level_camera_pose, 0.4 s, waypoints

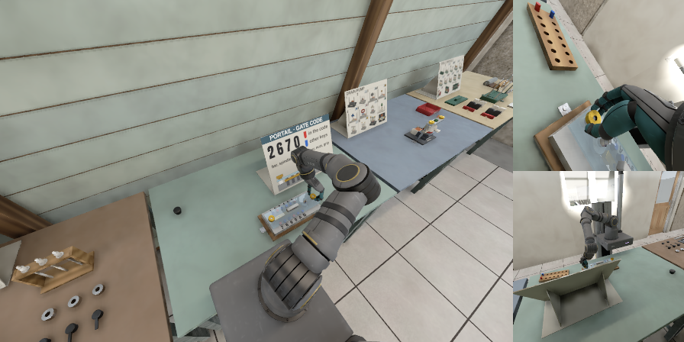R 261 690 481, -2 100 -2, 72 0 -69, 22, tips 12 22 105, 21 56 105, 5 57 105. Base. Camera 763, 0 74 68, 100 0 0
R565673370498600498572500431022t500500500i500500500m500500500 B500500500

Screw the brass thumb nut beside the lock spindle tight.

R565672370498600498572500430033t501493500i500508500m501507500
